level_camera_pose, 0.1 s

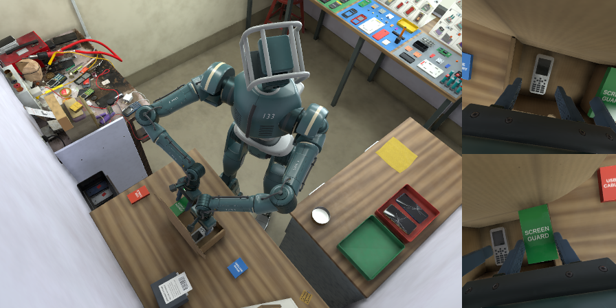R -184 1387 579, -32 91 -28, -67 -1 75, 54. L -96 1393 475, -10 99 -9, -67 0 75, 62. Base. Camera 1503, 2 86 52, 100 -2 0
R454847395468591472433499575054 L476848369490599491433500575062 B500500500

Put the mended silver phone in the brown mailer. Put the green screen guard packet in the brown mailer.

R458847389468591472433500575048 L481847364490599491433500574062
